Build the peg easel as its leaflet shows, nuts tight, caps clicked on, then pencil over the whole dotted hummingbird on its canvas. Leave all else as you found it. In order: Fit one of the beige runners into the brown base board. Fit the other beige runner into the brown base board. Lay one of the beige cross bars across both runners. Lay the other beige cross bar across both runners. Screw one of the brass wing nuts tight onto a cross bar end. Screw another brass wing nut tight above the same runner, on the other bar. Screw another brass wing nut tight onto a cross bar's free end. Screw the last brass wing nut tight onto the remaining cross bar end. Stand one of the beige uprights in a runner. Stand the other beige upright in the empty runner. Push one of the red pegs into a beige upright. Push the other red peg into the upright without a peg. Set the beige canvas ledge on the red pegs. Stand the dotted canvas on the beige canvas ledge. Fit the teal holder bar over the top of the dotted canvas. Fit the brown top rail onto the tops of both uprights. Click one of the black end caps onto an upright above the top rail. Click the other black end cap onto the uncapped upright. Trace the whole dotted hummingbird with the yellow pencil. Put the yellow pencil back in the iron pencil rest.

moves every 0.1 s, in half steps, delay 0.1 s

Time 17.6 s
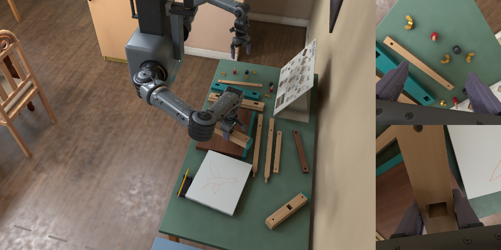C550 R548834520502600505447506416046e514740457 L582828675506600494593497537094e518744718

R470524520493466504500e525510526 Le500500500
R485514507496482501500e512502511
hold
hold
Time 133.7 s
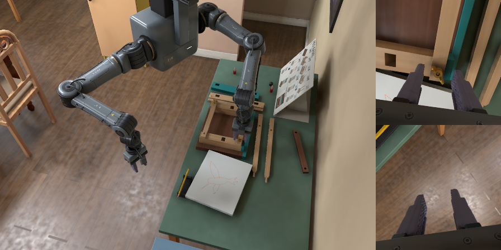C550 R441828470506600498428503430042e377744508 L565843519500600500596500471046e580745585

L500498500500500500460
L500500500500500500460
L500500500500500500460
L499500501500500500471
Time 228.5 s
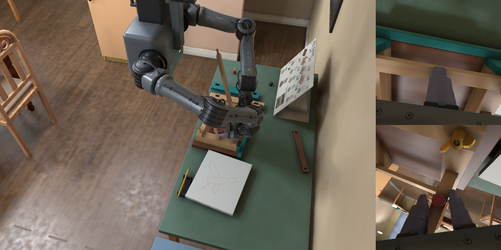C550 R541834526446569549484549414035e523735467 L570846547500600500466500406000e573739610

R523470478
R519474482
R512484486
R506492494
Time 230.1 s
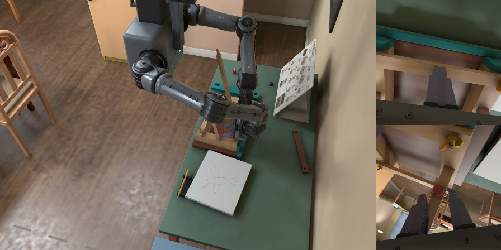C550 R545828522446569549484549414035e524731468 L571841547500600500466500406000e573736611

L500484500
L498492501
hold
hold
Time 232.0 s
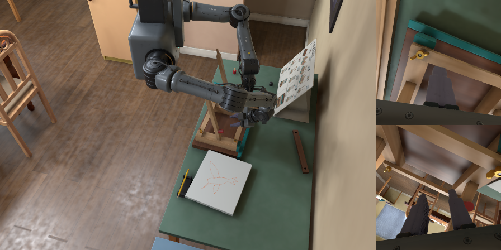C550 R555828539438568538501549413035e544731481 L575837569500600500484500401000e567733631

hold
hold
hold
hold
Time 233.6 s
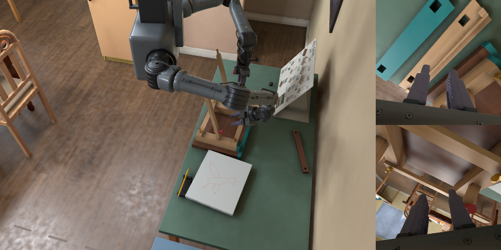C550 R556828540437569537502549413035e546731483 L576830615500600500524500403030e559728675

L502508610500480500500e449496581
L500510608500480500500
L501514606500480500500
L500518608500480500500
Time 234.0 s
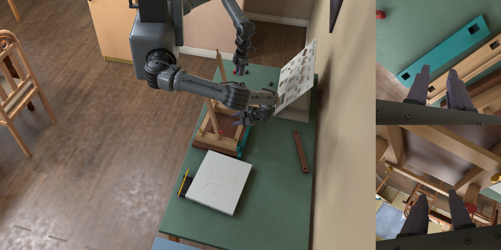C550 R556828540437569537502549413035e547730483 L576832639500600500539500408030e547727694

L502520608500478500500
L501524606500478500500
L501532602502476500500
L501538598502474500500e460510530
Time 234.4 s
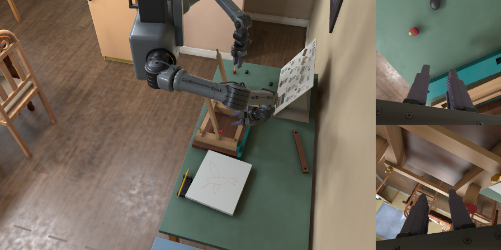C550 R556828540437569537502549413035e547730483 L576837663500600500553500415030e534730708

L502544586500474500500e470510521
L502542566500476500500
L499526536500486500500
L501508510
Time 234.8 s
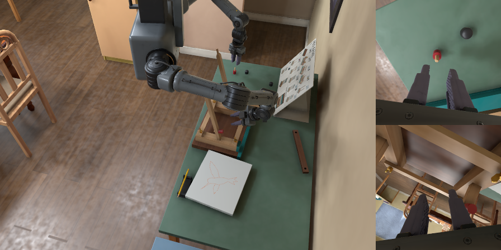C550 R556828540437569537502549413035e547731483 L576846680499600500568500427030e527733712

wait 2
L500500500
hold
L500504500
L500514500
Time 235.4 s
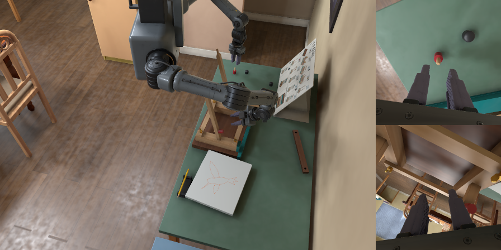C550 R556828540437569537502549413035e547731483 L576846680500600500568500427030e526733713

L500532500
L502548500502500500500
L500554500e511532489
L500548500
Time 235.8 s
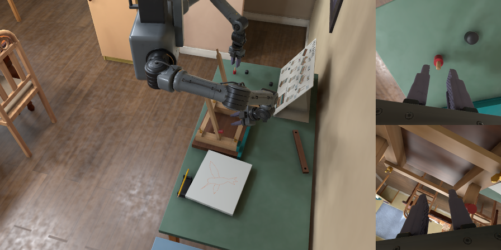C550 R556828540437568537502549413035e547731483 L576852680500600500568501427030e529736711

L498536502
L500522500
L500512500
hold
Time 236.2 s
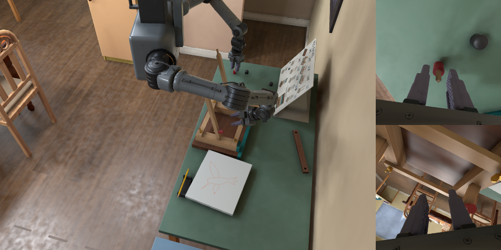C550 R556828540437569537502549413035e546731483 L576861680500600501568501427030e530741709

hold
L500500500500498498470
hold
L500500500500500500500
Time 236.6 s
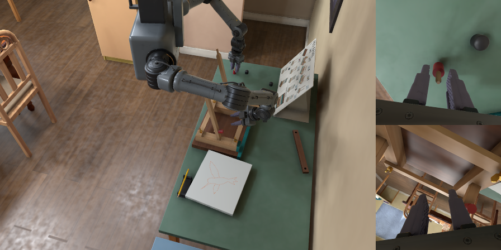C550 R556828540437569537502549413035e546731483 L576861680500600501568500427030e530741709

hold
hold
hold
hold
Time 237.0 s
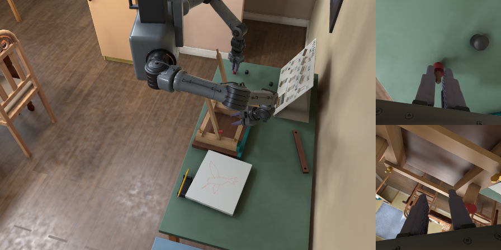C550 R556828540437569537502549413035e546731483 L576861680500600501568500427008e530741709

hold
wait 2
R516500525504514498500 L500492500
R533500553508528497500 L500480500
R547500576510540497500 L500462500
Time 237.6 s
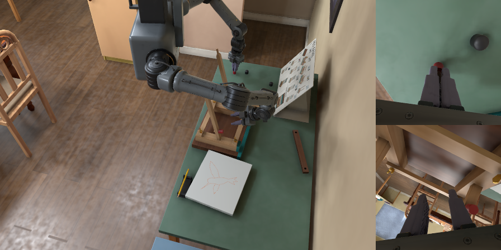C550 R557828542439569540499550414035e546732481 L576861680500600501568500427006e530741709

R560498593514550497500 L501450494496500498500
R567496600518556498500 L507456467481500494500
R567496598518556500500 L515468438465500489500
R567496596520554502500 L517476420454500484500
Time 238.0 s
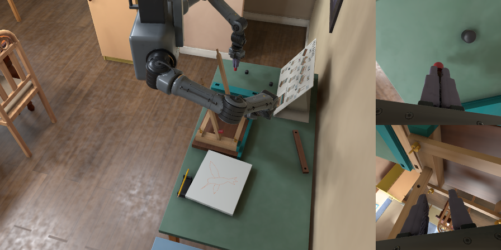C550 R569828561459564565471558424035e542744477 L577851677503600495568494427006e526737713

R569494598524554502500 L520476412448500481500
R567492598526554504500 L522476408446500481500
R565492595527550506500 L522476408446502481500e481512508
R557494577522542504500 L522474408446502481500e488516503
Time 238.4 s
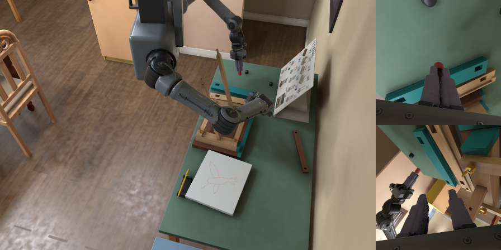C550 R584827582488551585444568452035e537760478 L581846658515590460566460436006e518739717

R543496558518532502500 L520472410446500481500e498518498
R523498532510518503500 L518472410446500479500
R507498511 L518470410446500479500
R502498500502502498500 L520470412446500481500
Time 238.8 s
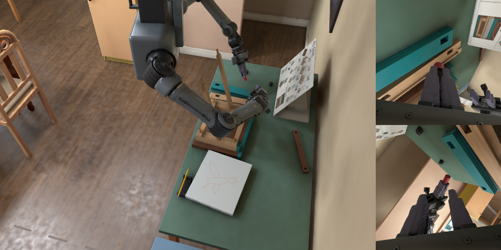C550 R593826595507539592433570475035e535770483 L586840639526565428557430457006e518743716

L520470412446500481500
R500502500500500500500 L519470416446500481500
R500500500 L517470418448498481500
L512474433456498484500
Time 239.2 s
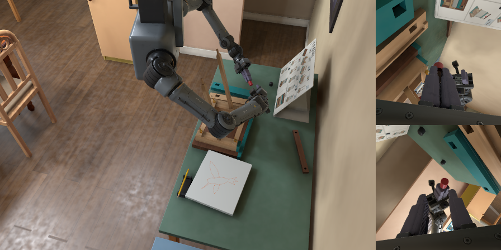C550 R594826595508538592433571476035e534771483 L590833620532527409545411490006e522756710

L508482449465500489500
L506490473481500494500
hold
R500500502
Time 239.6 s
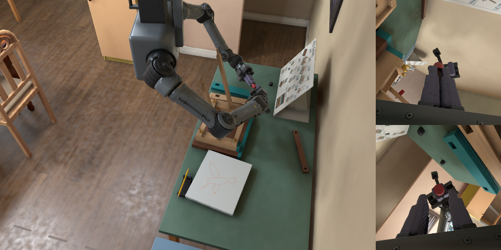C550 R593825595508539592433571476035e534770483 L592829608534501406537408513006e524769702

L498500500500500500500
R500502500
R501504508
R502506518
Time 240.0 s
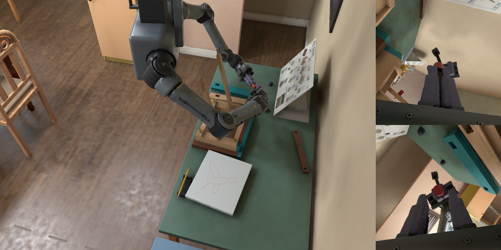C550 R594826595508539592433571476035e534771483 L592829608534500406537408513006e524769702

R502510528 L502500502
R501514536
R501514534 L500500500
R502512528
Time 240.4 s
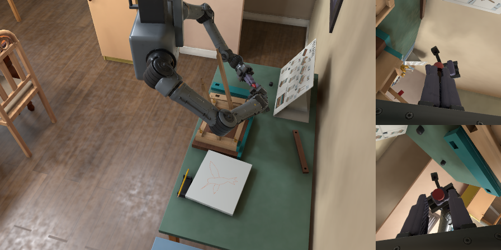C550 R594828601508538592433571476035e536772488 L593829608534500406537408513006e524769702

R502510518
R501506510
R500502504
hold
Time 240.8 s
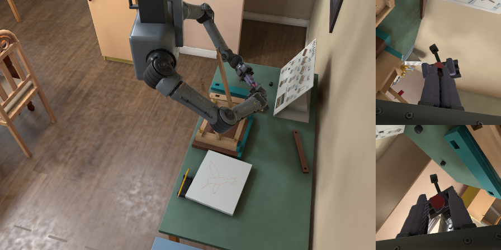C550 R594830605507538592433571476035e537774492 L593829608534500406537408513006e524769702

R500500500500500500466
hold
hold
hold
hold
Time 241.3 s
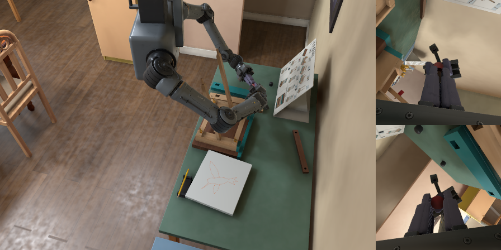C550 R594830605508538592433571476019e537774492 L592829608534501406537408513006e524769702

hold
R500500500
hold
hold
L500500500500500500523
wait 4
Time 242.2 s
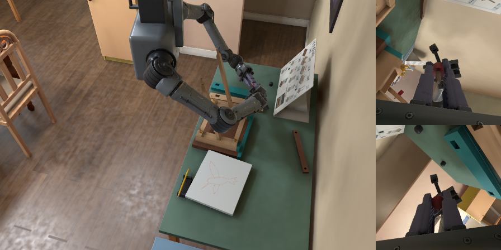C550 R594830605508539592433571476018e537774492 L593829608534501406537408513026e524769702

hold
L497500508
L492500521
R493496495496494500500 L485500535502500504500
R480490484488482499500 L476498544507500509500
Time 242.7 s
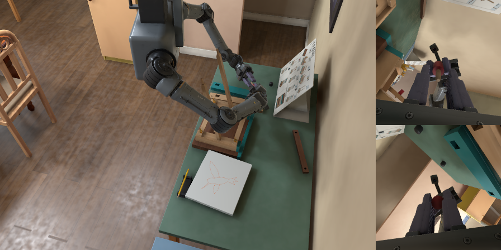C550 R594830605508539592433571476018e537774492 L592829610534501406537408513029e523769703

R469486469482468498500 L470496541516500521470
R456488456476458498500e538424497 L464496527525500534500
R447492446474452500500 L455494512528498542500
R443500441474448500500 L446496497530494544500
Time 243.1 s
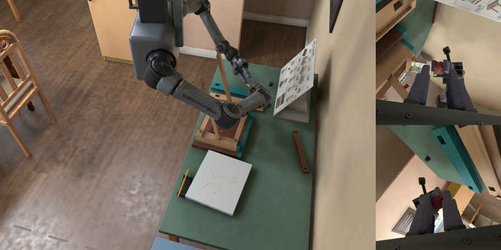C550 R588828599489550586442567454018e542763490 L585829618533517407551414503028e518758712

R440510439476448502500 L436498484530490544500
R443518441478448504500 L433498472526486542500e483462518
R451524446480452504500 L432500460524482542500e497478506
R462524457484458503500 L429502450522476542500e506492499
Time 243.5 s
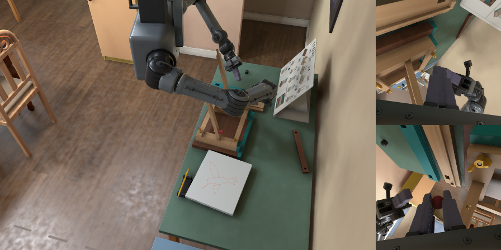C550 R575829586459563566465556425018e549748496 L572828615530546416576436492000e513746718

R475516472488470503500 L431506444518472541500
R489508487 L432510440514470539500
L441512441510466539500
L449516442507464537500
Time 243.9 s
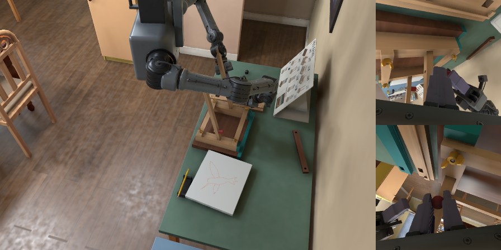C550 R570833580446567550481548414018e552743506 L557829604528565430593463503000e516747716

L457524448505462536500
L466532451503462536500
L474542458501466532500
L487554471500474522500e532538457
